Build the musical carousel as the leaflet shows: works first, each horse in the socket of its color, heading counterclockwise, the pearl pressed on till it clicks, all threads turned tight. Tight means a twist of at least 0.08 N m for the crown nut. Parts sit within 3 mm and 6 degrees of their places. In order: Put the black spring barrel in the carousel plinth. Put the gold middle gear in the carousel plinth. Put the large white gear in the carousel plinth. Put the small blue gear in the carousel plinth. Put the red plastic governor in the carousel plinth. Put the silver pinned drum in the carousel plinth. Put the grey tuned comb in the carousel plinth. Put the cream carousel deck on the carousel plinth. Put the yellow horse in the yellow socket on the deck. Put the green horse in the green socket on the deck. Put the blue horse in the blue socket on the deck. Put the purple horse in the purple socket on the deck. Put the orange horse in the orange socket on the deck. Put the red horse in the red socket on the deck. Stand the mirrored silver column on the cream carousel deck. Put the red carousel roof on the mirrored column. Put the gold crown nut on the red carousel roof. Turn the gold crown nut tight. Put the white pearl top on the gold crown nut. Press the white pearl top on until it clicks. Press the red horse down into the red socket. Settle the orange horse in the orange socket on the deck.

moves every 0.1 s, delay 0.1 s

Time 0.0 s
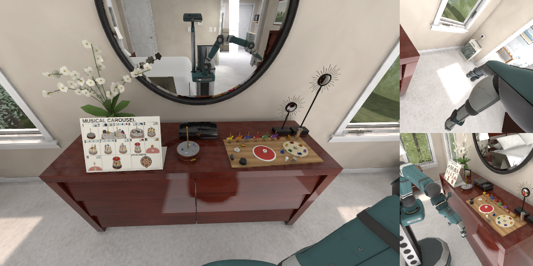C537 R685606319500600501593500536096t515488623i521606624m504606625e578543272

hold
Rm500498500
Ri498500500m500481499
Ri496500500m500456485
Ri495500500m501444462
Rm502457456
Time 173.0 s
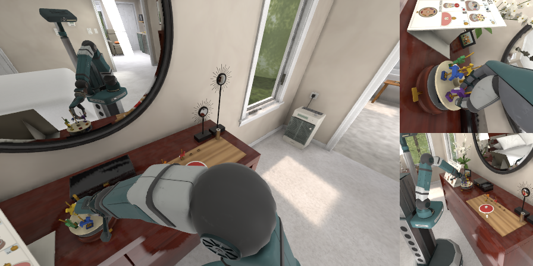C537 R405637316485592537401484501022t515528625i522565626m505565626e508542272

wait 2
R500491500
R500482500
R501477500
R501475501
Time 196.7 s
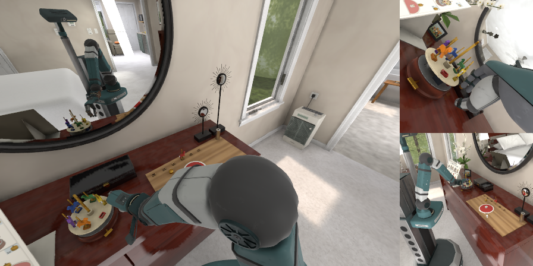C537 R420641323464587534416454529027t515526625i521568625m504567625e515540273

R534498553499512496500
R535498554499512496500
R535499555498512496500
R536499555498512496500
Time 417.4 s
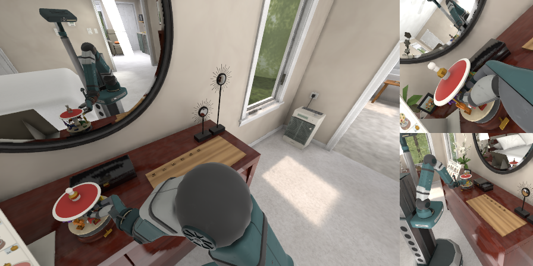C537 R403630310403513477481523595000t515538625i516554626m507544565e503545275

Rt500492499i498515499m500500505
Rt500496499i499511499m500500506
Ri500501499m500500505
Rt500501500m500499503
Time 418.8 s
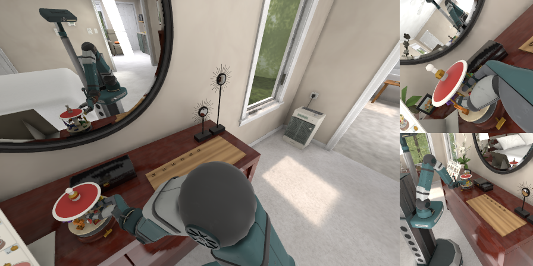C537 R406629311403513478482523596007t515531624i515562626m507543574e505544274

R516500504500502500500
R515500503500502500500
R512500502
R507500501500501500500
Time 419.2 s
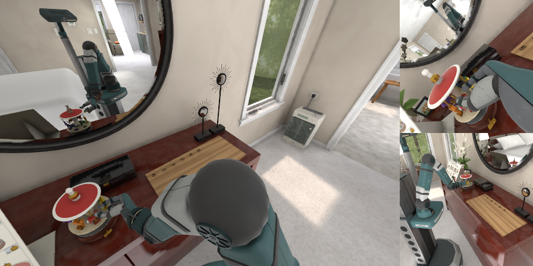C537 R413629312403513481484523596007t515531624i515562626m507543574e508543274

R502500501
hold
hold
R502502497504499499500t500494501i500507500
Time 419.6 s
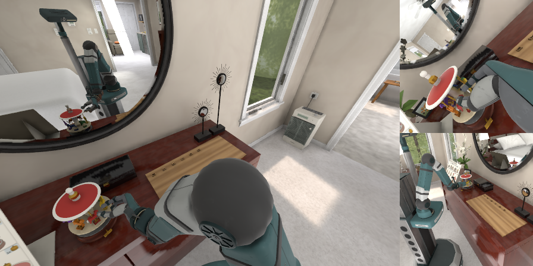C537 R414630312402513482485523596007t515531624i515562626m507543574e509542274

R504505493509497497500t500482501i500518500
R506509488516495496500t500471500i499529500
R508512483522493495500t501467500i500532500
R509515480526492494500i500523499
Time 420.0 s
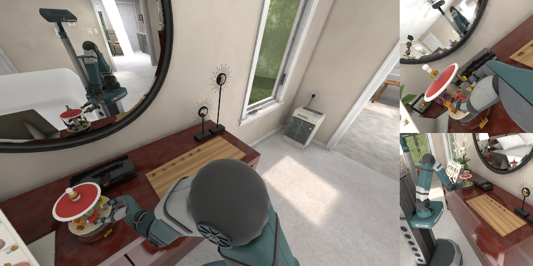C537 R416632310404519480482510598030t515516625i515578626m507544574e507543274

R508516478528492494500t500485498i501514498
R503519478528492494500
R496521477528492495500
R487524478526492497500
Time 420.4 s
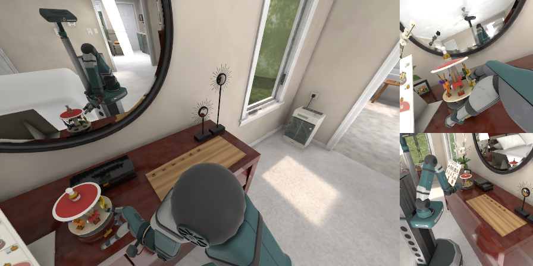C537 R419640301409537481470472591067t515491624i515603625m507544574e500547276

R480525480524492498500t500499500
R482520484518494498500
R488512489511496499500
R494505494505498500500
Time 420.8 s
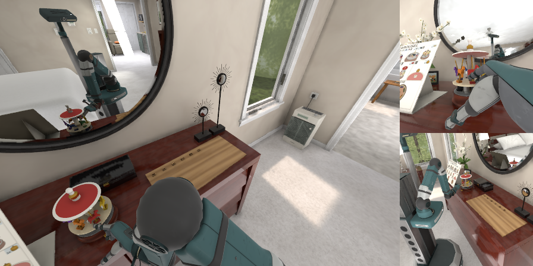C537 R413650293413547486459445572070t515489623i515604624m507544574e487557276

hold
hold
hold
R497502503
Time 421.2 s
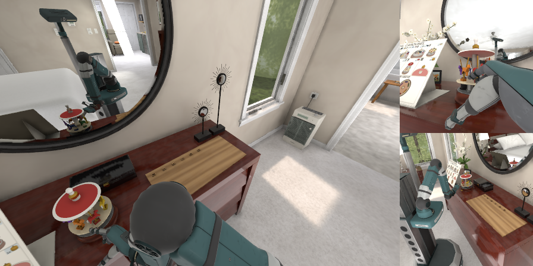C537 R411652292413548487458441569069t515489624i515604624m507544574e485558276

R494504506500501500500
R494504508
R495504508500501500500
R500502508500502500500
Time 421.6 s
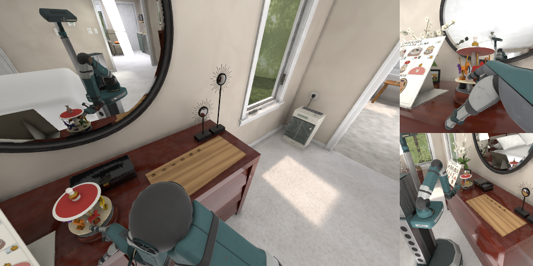C537 R409653294413548488458441570069t515489624i515604624m507544574e484560277

R506500508499502500500
R510499511498503499500
R511499515498504498500
R510498518497504498500
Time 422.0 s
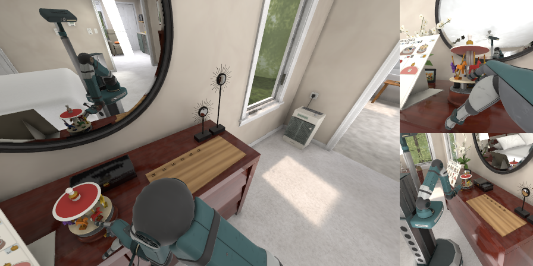C537 R411654299413549491460443572069t515489624i516604624m507544574e485560279

R508498520497505499500
R503498521497505498500
R499498522497504498500
R496498521498504498500
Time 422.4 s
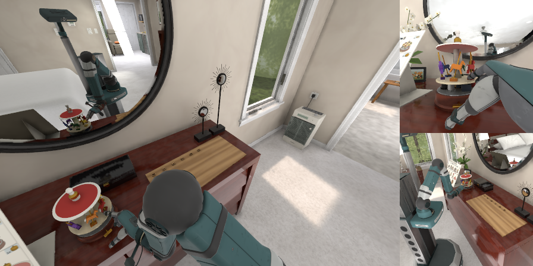C537 R414653307414550494464448577069t515489624i516604624m507544574e488558282

R493498521498503498500
R490498519497503499500
R489498517497502499500
R490499512
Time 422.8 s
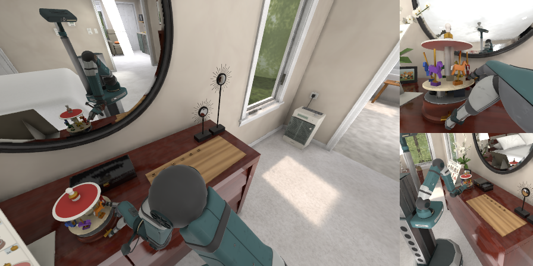C537 R411652315415552496466451580069t515489624i516604624m507544574e490557284

R493499508499501499500
Rt500505502
R498501504t499507503
Rt498506502
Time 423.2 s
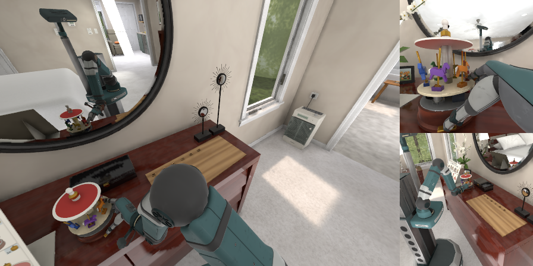C537 R407652318415553495467454582073t517486623i516604624m507544574e490557284

hold
Rt497507502
Rt496508502
R503498506501501500500
R507495510500502501500t496509502
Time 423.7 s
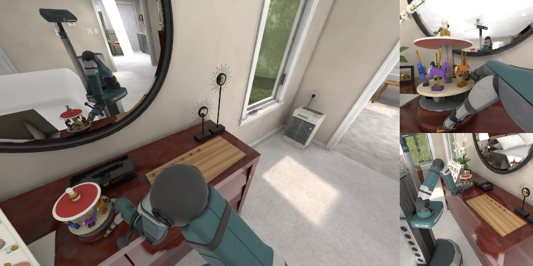C537 R407652318415553496467454582072t517487623i516604624m507544574e490557285

R508490511496503504500
R506486510491504508500t498509502
R506483507485504512500t499499500
R507480505481504515500t500495499
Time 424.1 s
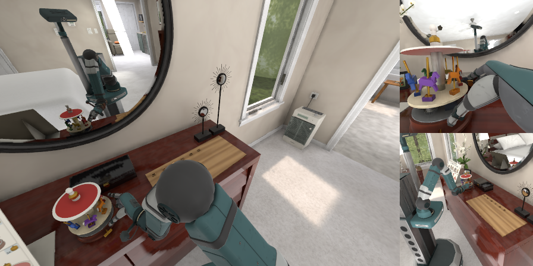C537 R410647322412548496473458587063t513496625i516604624m507544574e493555285

R507478505479504517500t501494499
R506478505479504517500t503496499
R505480505480503516500
R504481504482502514500t501499500
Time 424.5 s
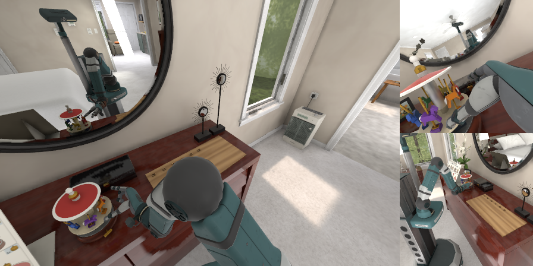C537 R412637324403523490486482597068t514490624i516604624m507544574e497552284

R504486502487501511500
R503492501492501507500
R501496501
R500499501499500501500
